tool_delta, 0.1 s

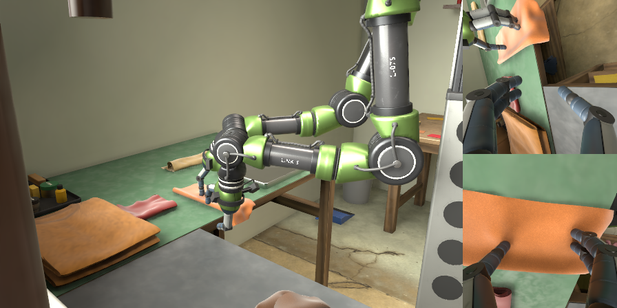R -53 517 1201, 1 100 0, 87 -1 -49, 96, tips 0 -57 146, 12 56 147, -12 57 147. L -45 471 977, -28 71 65, 29 71 -65, 57, tips 0 38 145, 12 -36 147, -12 -37 146. Base. Camera 534, 0 30 95, 100 1 0

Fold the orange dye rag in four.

R501496503500500500499t500500500i500500501m500500500 L500500500500500500501t500500500i500500500m500500500 B500500500
